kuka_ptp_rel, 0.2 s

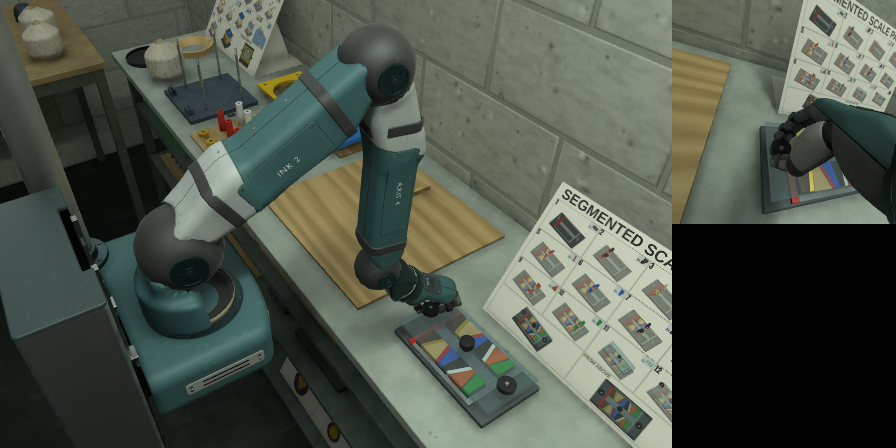R joints 7 49 135 -45 29, 491 -21 57, 16 27 -95, 87 -49 0, 23, tips 10 28 124, 24 63 125, 9 68 126. Torso joints 789. Base. Camera -56 -600 939, 38 65 -65, 86 -52 -2

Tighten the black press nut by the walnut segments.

PTP_REL {A1 -0.30, A2 -0.11, A3 -0.02, A4 -0.04, A5 -0.43}
GRIP(7.4)
